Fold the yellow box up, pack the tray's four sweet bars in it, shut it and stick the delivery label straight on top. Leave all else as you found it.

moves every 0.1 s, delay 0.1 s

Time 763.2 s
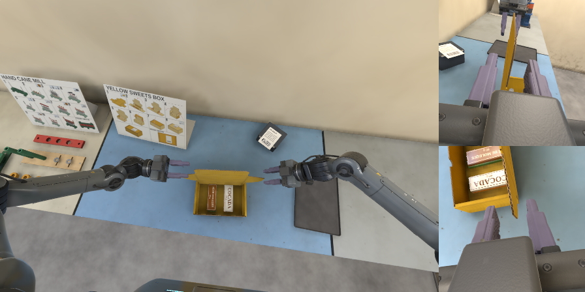C569 R548678284432573501505503600036e632599225 L471660287600500496496500400035e370593254

hold
L505500500
L514500499501499500500
L522500498
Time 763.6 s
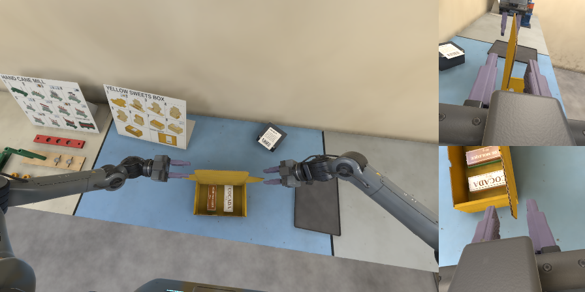C569 R548678284432573501505503600036e632599225 L473660287600500497497500400035e370593254

L524500498501500500500
L518500500500500500464
L508500500500500500500
hold
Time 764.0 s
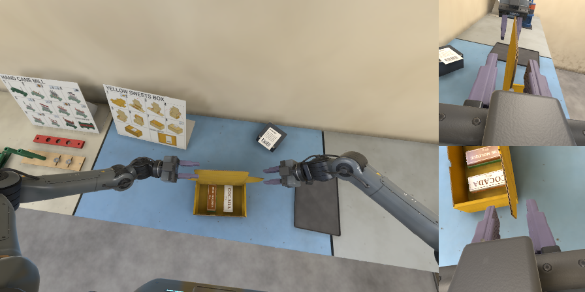C569 R548678284432573501505503600036e632599225 L481660287600500497497501400035e373595257

L500500500
hold
hold
hold
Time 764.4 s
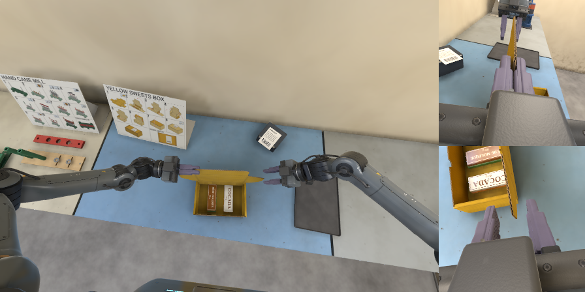C569 R548678284432573501505503600036e632599225 L482660287600500497497501400002e374596257

hold
L499500497504500500500
L499501491510500500500e500497502
L499502486518499499500e499497501
